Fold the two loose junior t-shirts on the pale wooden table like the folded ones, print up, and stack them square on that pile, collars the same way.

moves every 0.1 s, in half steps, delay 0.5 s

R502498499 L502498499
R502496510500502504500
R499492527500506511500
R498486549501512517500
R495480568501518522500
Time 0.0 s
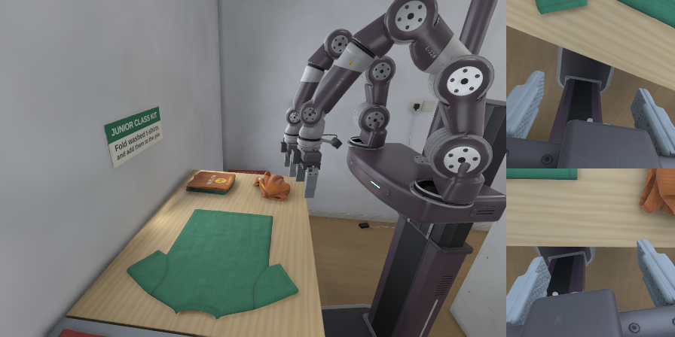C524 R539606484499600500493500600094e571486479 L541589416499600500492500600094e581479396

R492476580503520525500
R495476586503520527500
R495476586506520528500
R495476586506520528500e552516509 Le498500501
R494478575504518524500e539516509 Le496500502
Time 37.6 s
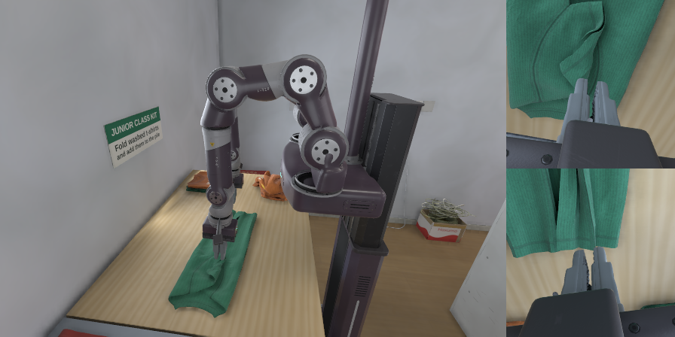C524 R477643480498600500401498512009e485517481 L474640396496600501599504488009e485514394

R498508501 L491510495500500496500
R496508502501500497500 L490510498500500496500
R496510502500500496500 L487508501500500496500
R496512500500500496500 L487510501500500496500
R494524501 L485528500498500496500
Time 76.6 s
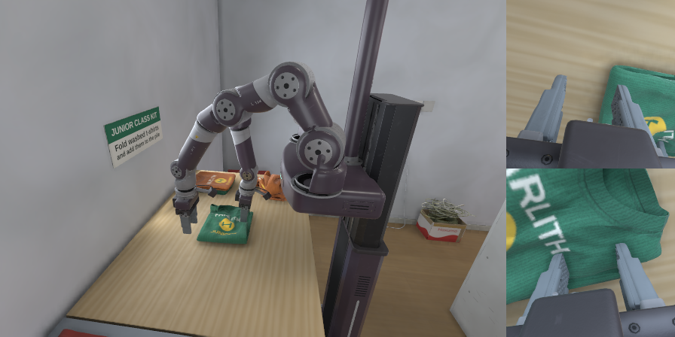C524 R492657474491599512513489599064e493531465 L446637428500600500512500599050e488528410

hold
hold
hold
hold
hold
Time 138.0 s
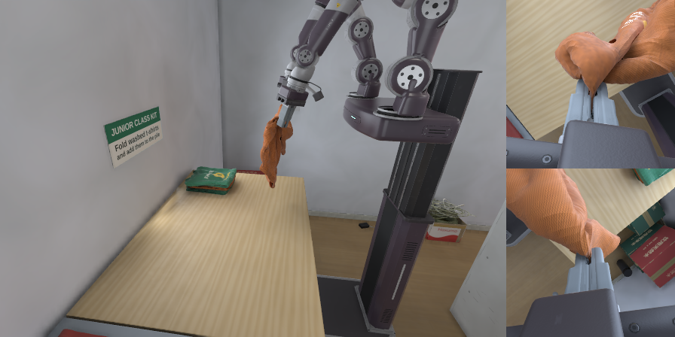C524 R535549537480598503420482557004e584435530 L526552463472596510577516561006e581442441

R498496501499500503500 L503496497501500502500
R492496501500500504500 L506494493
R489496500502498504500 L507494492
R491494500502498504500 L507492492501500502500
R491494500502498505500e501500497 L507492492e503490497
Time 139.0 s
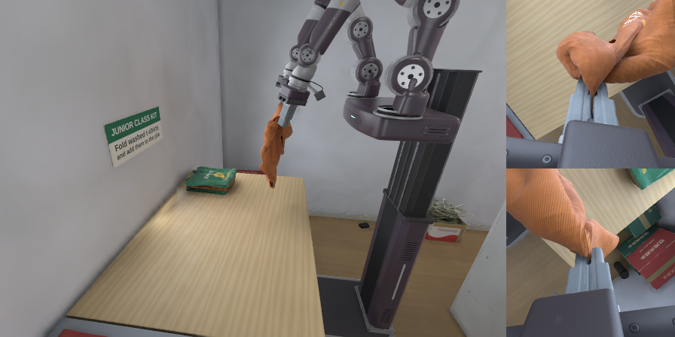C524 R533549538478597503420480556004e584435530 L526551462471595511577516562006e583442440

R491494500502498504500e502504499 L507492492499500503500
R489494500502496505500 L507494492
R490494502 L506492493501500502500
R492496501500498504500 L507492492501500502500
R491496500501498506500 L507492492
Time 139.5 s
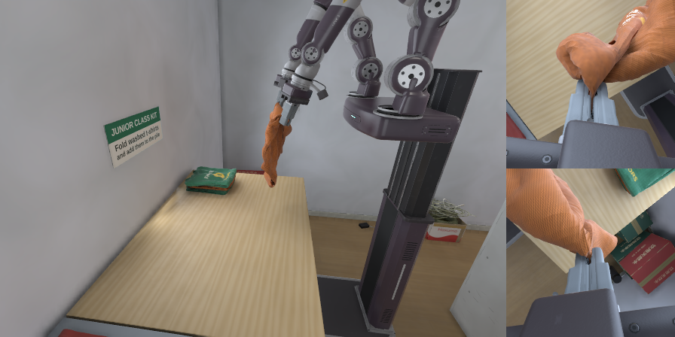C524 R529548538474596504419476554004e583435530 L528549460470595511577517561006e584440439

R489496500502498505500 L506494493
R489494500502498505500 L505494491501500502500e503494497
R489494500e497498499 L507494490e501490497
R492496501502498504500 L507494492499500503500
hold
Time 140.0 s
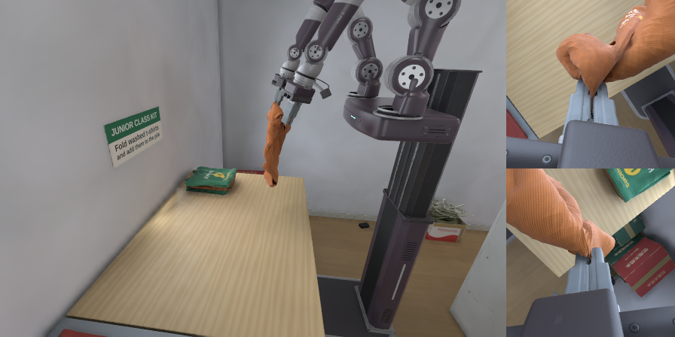C524 R526547539470595504419473552004e583436530 L529548458469594511577518561006e586438438

L502496499
hold
hold
hold
hold
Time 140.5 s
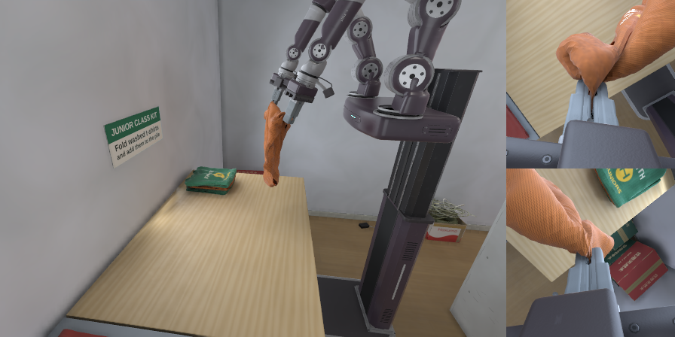C524 R523546539467594505419469550004e582436530 L530547456467594511576519562006e587437437

hold
B500500501
B499499508
B498497521
B496495536
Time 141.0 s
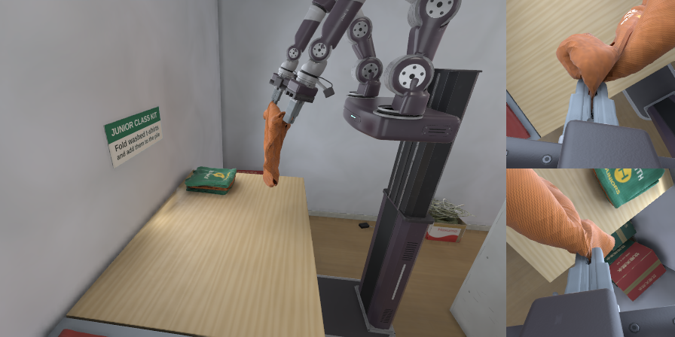C524 R522546539466594505419468550004e582436530 L530547456467594511576520562006e587437437

B494493549
B493492560
B493491568
B492490572
B492490572
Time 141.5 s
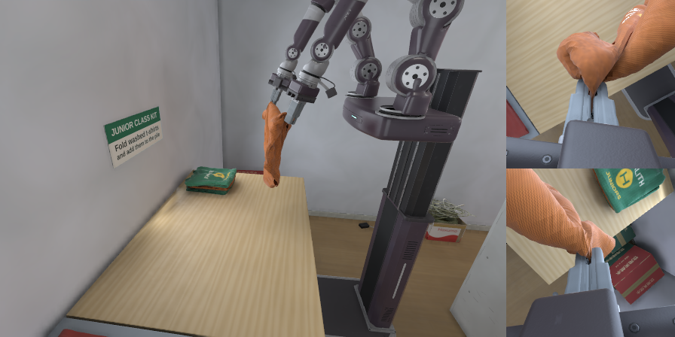C524 R520546535466594504417468546004e581436529 L531547453467594509574520565006e589437437

B493491570
B493491565
B494492556
B495494544
B497496530
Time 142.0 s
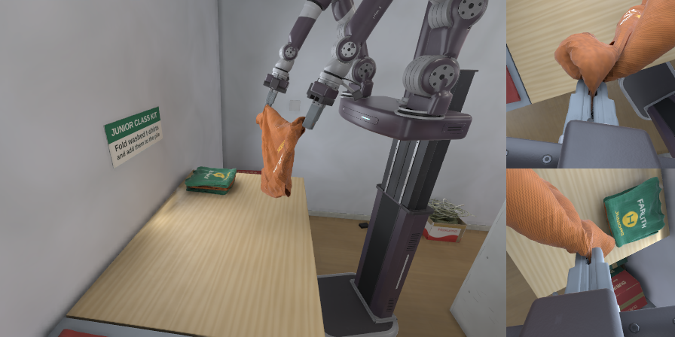C524 R514546513466594496409468526004e574436522 L544547435465594501557520580006e603436433

B498498515
hold
hold
hold
hold
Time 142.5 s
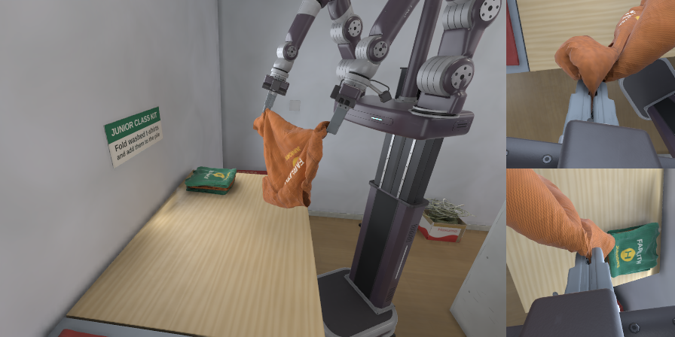C524 R512546492468594489405468506004e569436513 L558546423466594494539520590006e616437433

hold
hold
hold
hold
hold
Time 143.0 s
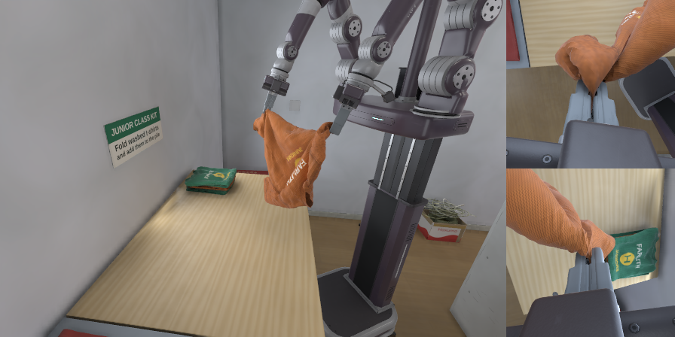C524 R512546491468594488405468505004e569436512 L559547422466594494537520591006e618437433

hold
hold
hold
hold
hold
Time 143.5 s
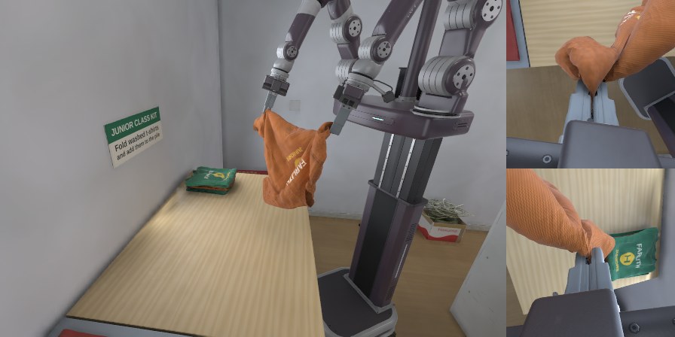C524 R512546491468594488405468505004e569436512 L559547422466594494537520591006e618437433

hold
hold
hold
hold
hold
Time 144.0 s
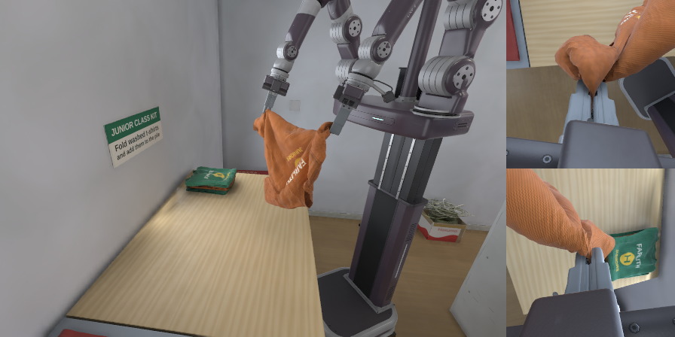C524 R512546491468594488405468505004e569436512 L559547422466594494537520591006e618437433

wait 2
R497494497 L493504508502500504500
R489492496499500503500 L480512518501500506500
R481488493498500505500 L467524528502500510500
R475486489496500506500 L459532536503500512500
R473484488496500506500 L458536539504502514500
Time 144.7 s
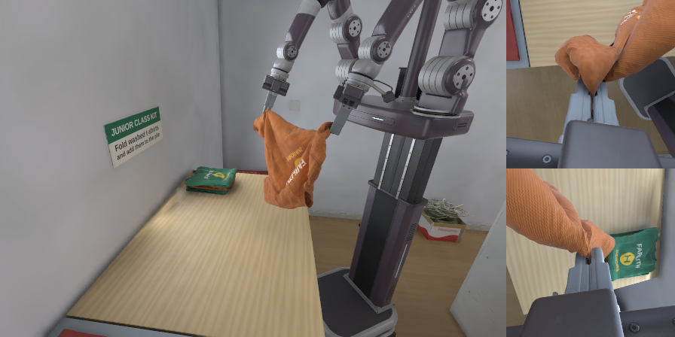C524 R512546491468594488405468505004e569436512 L559547422466594494537520591006e618437433

R475482489499500507500 L459538540505502515500
R476482491499500507500 L463542541505500515500
R477482493497500508500 L468544541505500515500
R478482495497500508500 L472546539507500515500
R478482495497500508500 L473550538509500516500
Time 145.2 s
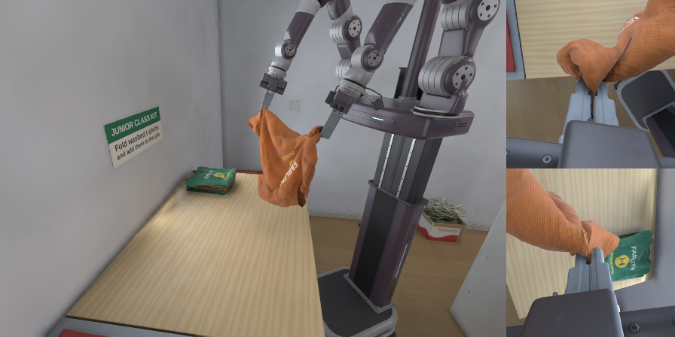C524 R508544489465593487406466505004e568437511 L552551427460592495536520591006e611440433

R478482495499498507500 L476552535509498516500
R479482496499498507500 L480552533508498514500
R486486498498500505500 L487542525508498512500
R490490498498502505500 L493530519506498508500
L498516510
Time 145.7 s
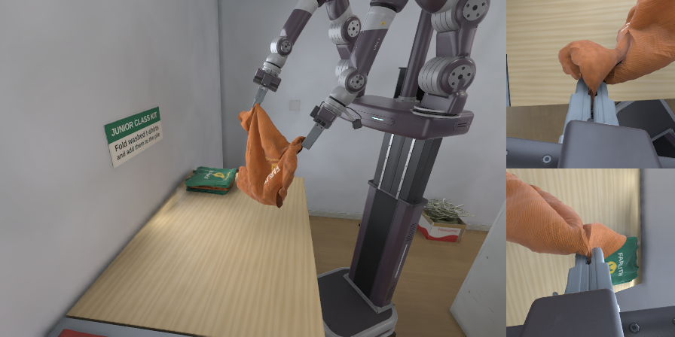C524 R501540487460590485408460506004e568437511 L541563437449586500534521592006e597450437

hold
L504498498501500502500
hold
hold
hold
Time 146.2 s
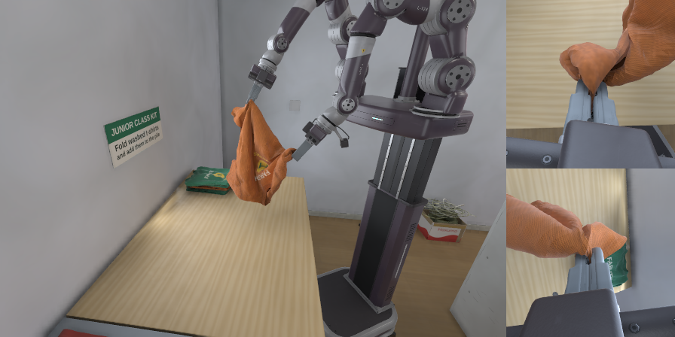C524 R496537486455588484411456507004e568437512 L536576445440580504531518593006e587463441

L500504500500500504540
L497510499501498508540
L498512501506496513540
L503514503507494516540
L508512507510494517532
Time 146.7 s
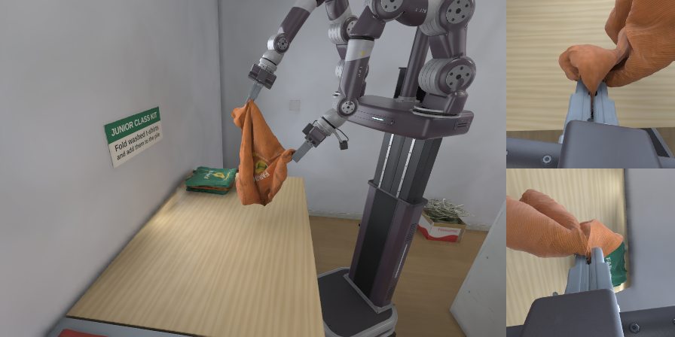C524 R496537486455588484411455507004e568437512 L536576445440580505531517594006e587464441

L507510510509494516513e485532507
L507510515511496515500e484534507
L506510517513496514500
L506510524515498513500
L504508529514498511500
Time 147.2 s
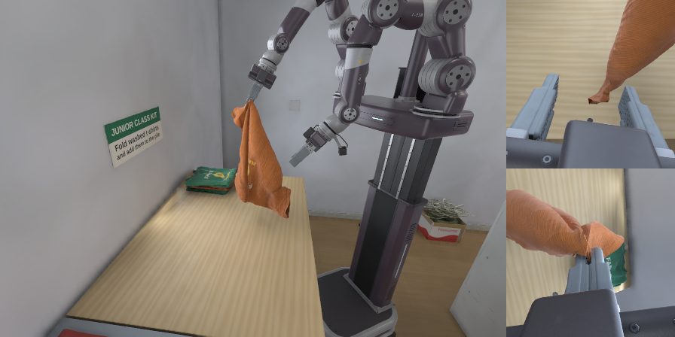C524 R495537486455588484411455507004e568437512 L535579445433574506527517595081e585469441

L503506531512500508500
L503504531511500506500
L502502528509500505500
L502502519506500504500
L502500510
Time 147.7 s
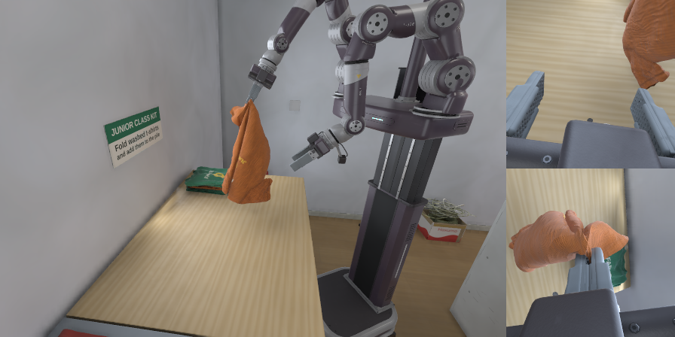C524 R495537486455588484411455507004e568437512 L536583450424564511521509597094e582477443

hold
R504496498
hold
hold
hold
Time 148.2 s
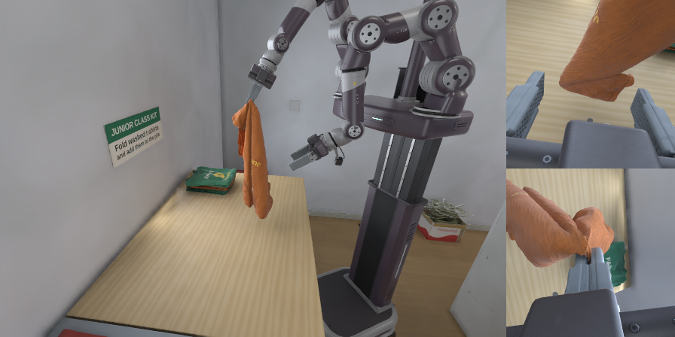C524 R496537486455588484411455507004e568437512 L536584457420558516520501598094e581482448

L502498499
hold
hold
hold
hold
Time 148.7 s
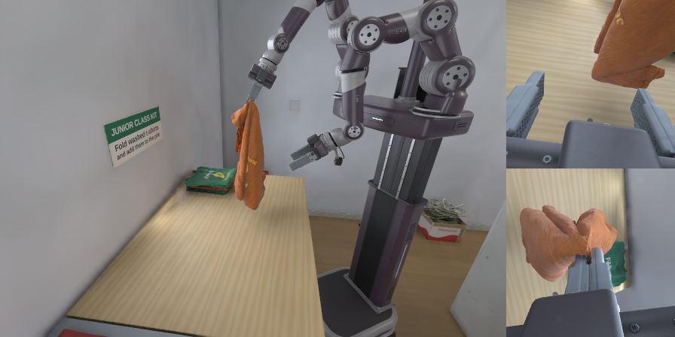C524 R496536486455588484411455507004e568437512 L536584458420558516520501598094e581482448

hold
hold
hold
hold
hold
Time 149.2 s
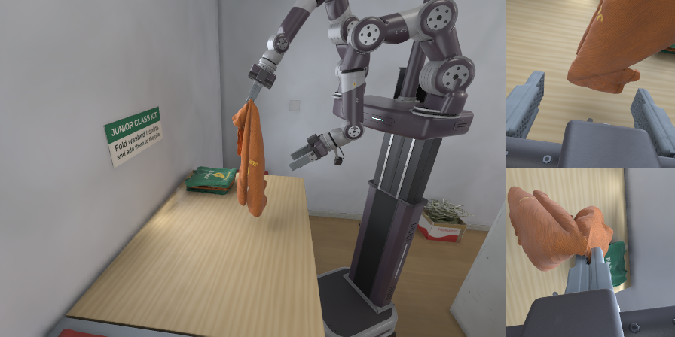C524 R496536486455588484411455507004e568437512 L536584458420558516520501598094e581482448

hold
hold
hold
hold
hold
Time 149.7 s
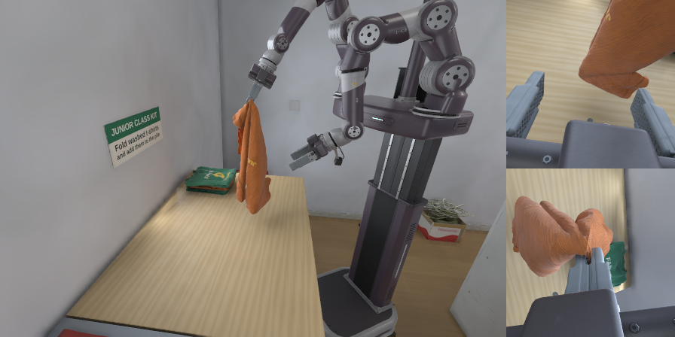C524 R496536486455588484411455507004e568437512 L536584458420558516520501598094e581482448

hold
hold
hold
hold
hold
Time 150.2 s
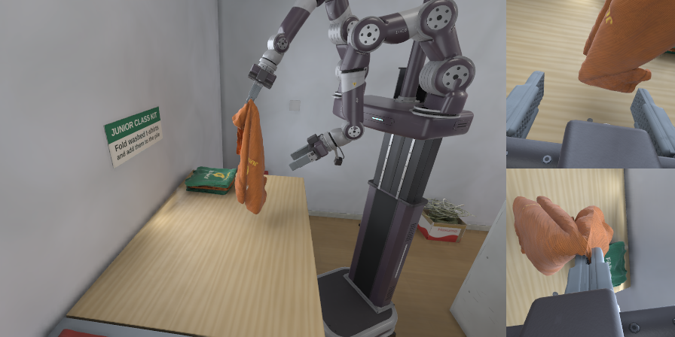C524 R496536486455588484411455507004e568437512 L536584458420558516520501598094e581482448

hold
hold
hold
hold
hold
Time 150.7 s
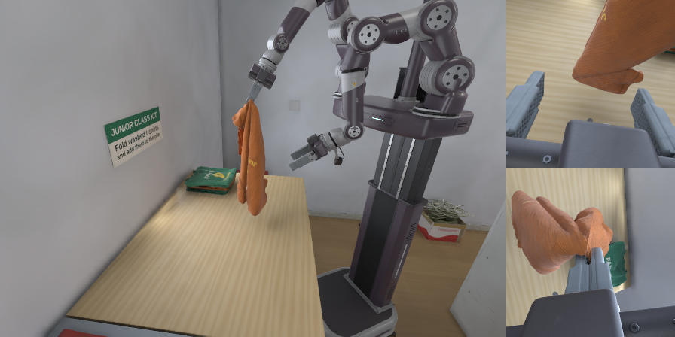C524 R496536486455588484411455507004e568437512 L536584458420558516520501598094e581482448

hold
hold
hold
hold
hold
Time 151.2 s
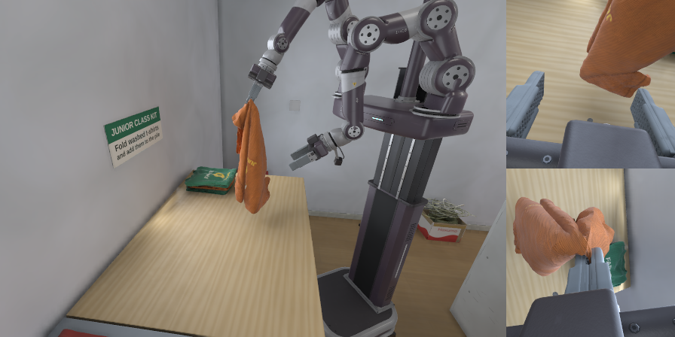C524 R496536486455588484411455507004e568437512 L536584458420558516520501598094e581482448

hold
hold
hold
hold
hold
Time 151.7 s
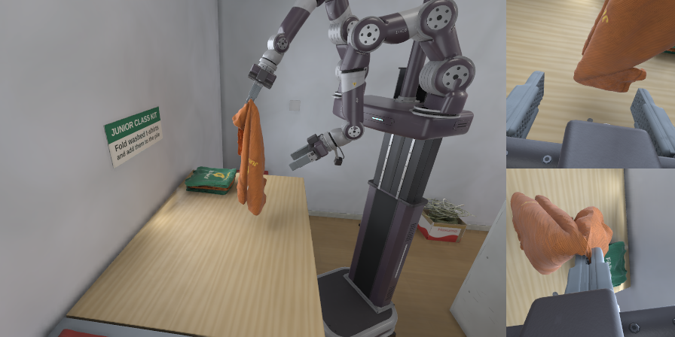C524 R496536486455588484411455507004e568437512 L536584458420558516520501598094e581482448

hold
hold
R502498499497504499500
R502498499495510498500
R504498498490518498500
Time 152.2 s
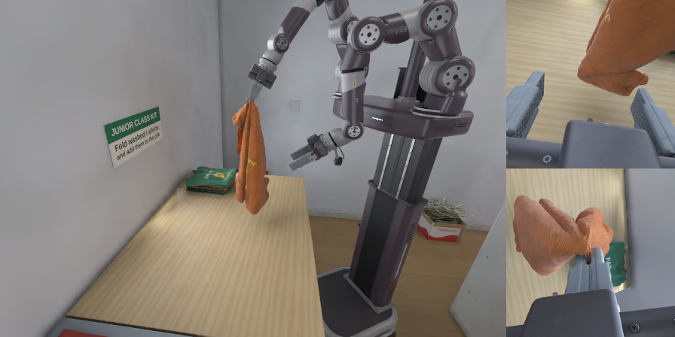C524 R496536486455588484411455507004e568437512 L536584458420558516520501598094e581482448

R504498498488522497500
R504498498487524495500
R503496497487526495500
R503498497487526495500
R504498498488526497500
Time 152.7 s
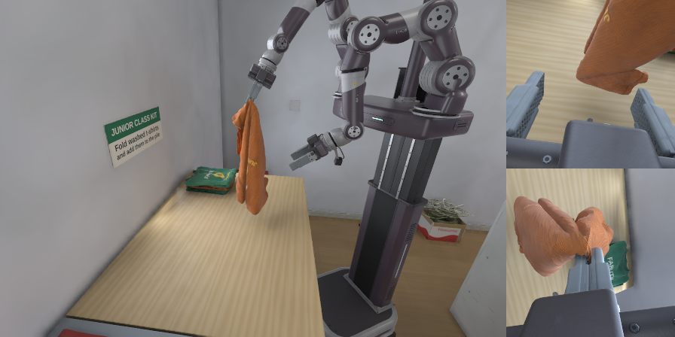C524 R495536486455588484411456511004e568437512 L536584458420558516520501598094e581482448

R504498498488526497500
R504496498487526495500
R502496499487526495500
R501498497487526495500
R503498497487524495500
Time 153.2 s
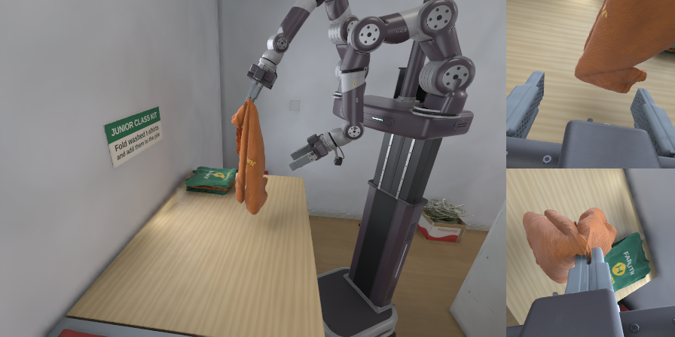C524 R495536485455588483414463536004e567437511 L536584458420558516520501598094e581482448

R504498498487524495500
R504498498487526495500
R504498498488526497500
R504498498488526497500
R503498497487526495500
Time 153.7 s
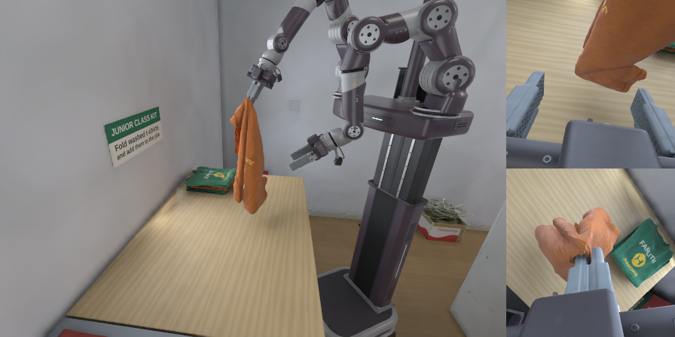C524 R495536485455588483424473560003e567437511 L536584458420558516520501598094e581482448

R503498497487524495500
R504498498487524495500
R504498498487526495500
R504496498487526495500
R501496497488526497500
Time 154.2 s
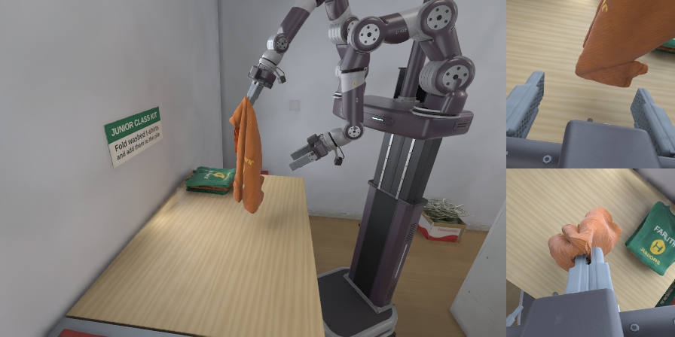C524 R495537485455588483440484578003e567437511 L536584458420558516520501598094e581482448

R501498497488526497500
R504498498487526495500
R504498498487526495500
R504498498487524495500
R503498497488524497500
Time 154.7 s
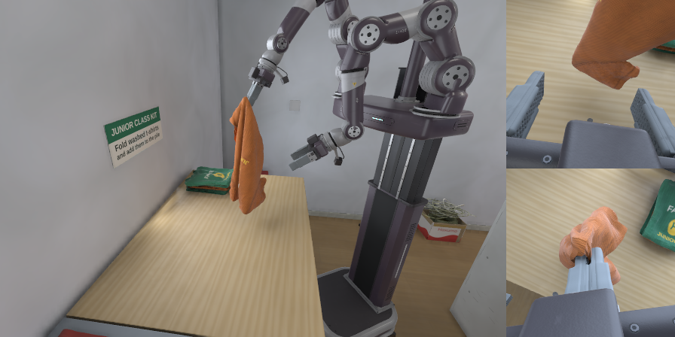C524 R495537484456588483459497591003e567437511 L536584458420558516520501598094e581482448

R501496497488526497500
R504496498487526495500
R504498498487526495500
R504498498487526495500
R501498497487526495500
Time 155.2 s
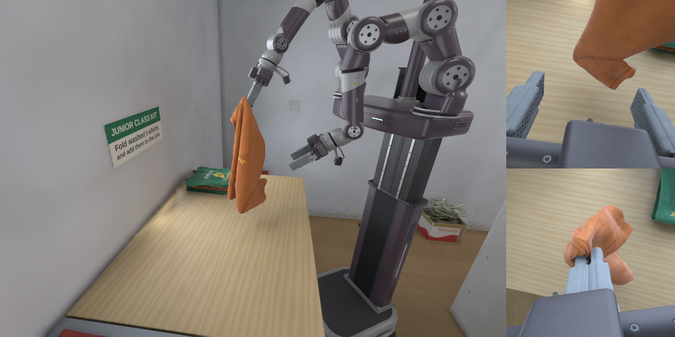C524 R495537484455588483482510598003e567437511 L536584458420558516520501598094e581482448

R502498499488524497500
R504498498490520498500
R504496498492514497500
hold
R504498498498502501500
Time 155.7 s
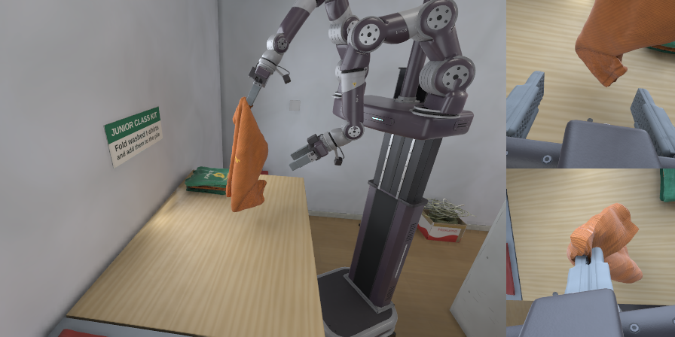C524 R495537483455588483507522597003e567437511 L536584458420558516520501598094e581482448

hold
hold
hold
hold
hold
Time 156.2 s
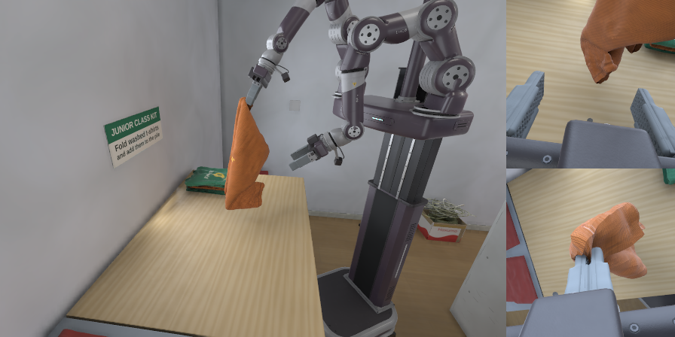C524 R495537483456588483522530593003e567438511 L536584458420558516520501598094e581482448

hold
hold
hold
hold
hold
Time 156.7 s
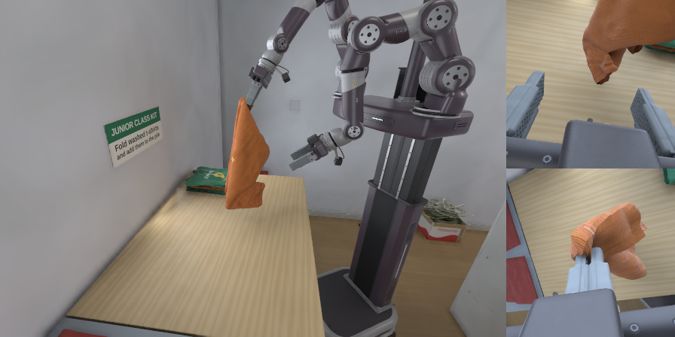C524 R495537483455588483523530593003e567438510 L536584458420558516520501598094e581482448

hold
hold
hold
hold
hold
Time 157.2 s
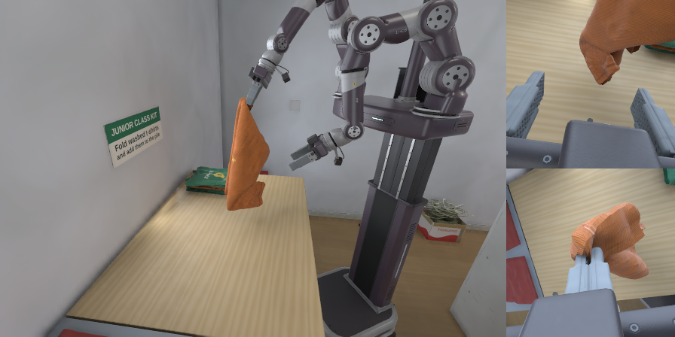C524 R495537483455588483522530593003e567438510 L536584458420558516520501598094e581482448

hold
hold
hold
hold
hold
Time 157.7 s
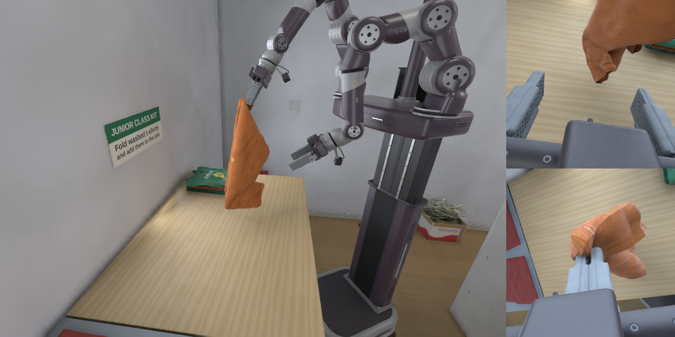C524 R495537483455588483522530593003e567438510 L536584458420558516520501598094e581482448

R504496498497506499500
R504496498495512498500
R504498498492518497500
R504498498489522496500
R504498498487524495500
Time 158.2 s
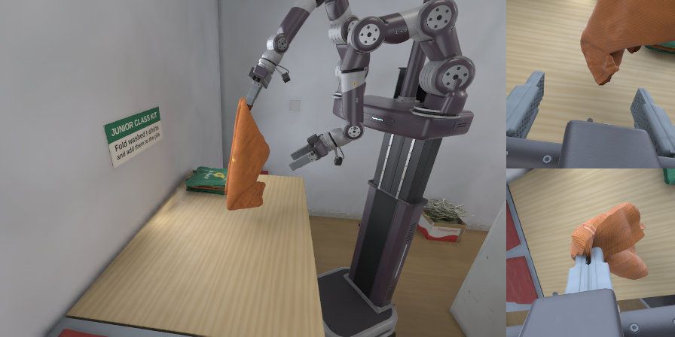C524 R495537483455588483522530593003e567438510 L536584458420558516520501598094e581482448

R504498498487524495500
R502498499487524495500
R501496497488524497500
R503496497488524497500
R504498498487524495500
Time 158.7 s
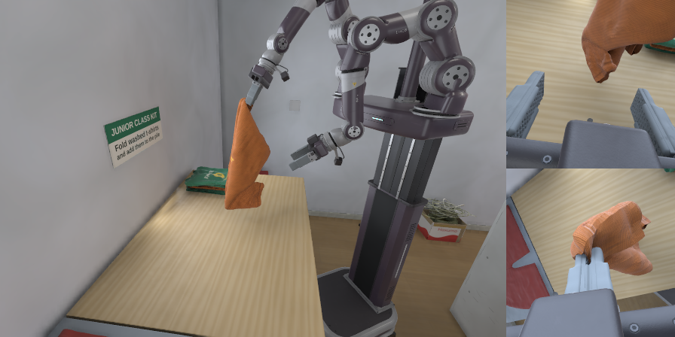C524 R495537483455588483536535586003e567438510 L536584458420558516520501598094e581482448

R504498498487526495500
R504498498489526496500
R503498497489524496500
R503498497487524495500
R504496498487524495500
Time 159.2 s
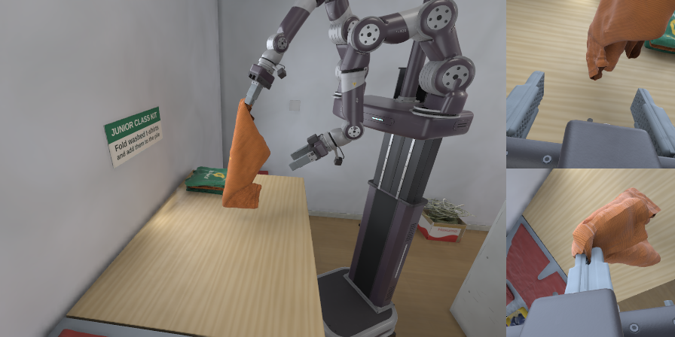C524 R495536482455588482556543571003e567438510 L536584458420558516520501598094e581482448

R502496499487524495500
R504498498488524497500
R504498498489524496500
R503496497489524494500
R503498497487524495500
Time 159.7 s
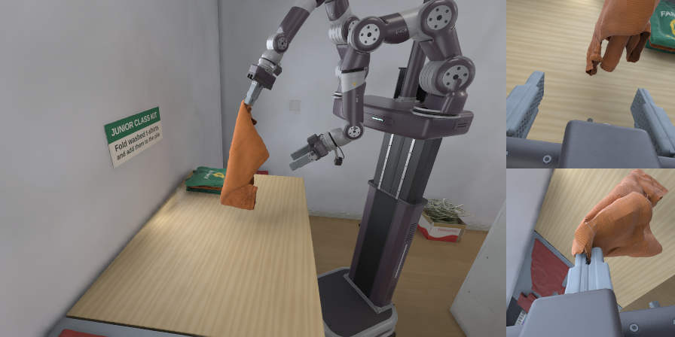C524 R495537482456588482572547551003e567438510 L536584458420558516520501598094e581482448

R504498498488526497500
R502498499488526497500
R502496499489524494500
R504496498489524494500
R504498498488524497500
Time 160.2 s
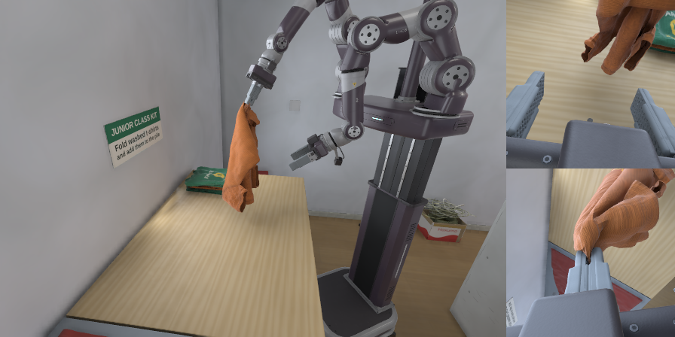C524 R495536481456588482584547528003e567438510 L536584458420558516520501598094e581482448

R504498498488524497500
R502498499489520496500
R502498499494514496500
hold
hold
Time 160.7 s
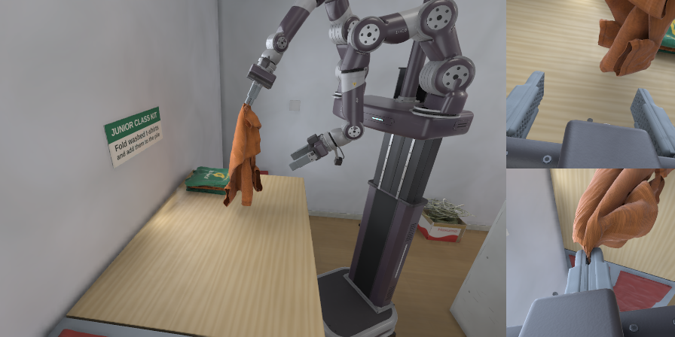C524 R495536481456588482589545502003e567438510 L536584458420558516520501598094e581482448

hold
hold
hold
hold
R504496498498502501500
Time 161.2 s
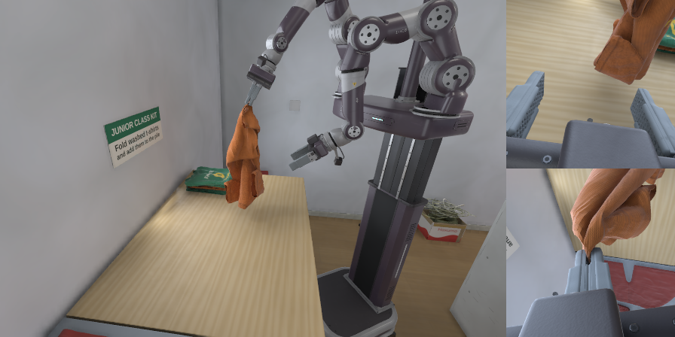C524 R495537481456588482590542488003e567438510 L536584458420558516520501598094e581482448

hold
R504498500500500500500
R503498501
hold
hold
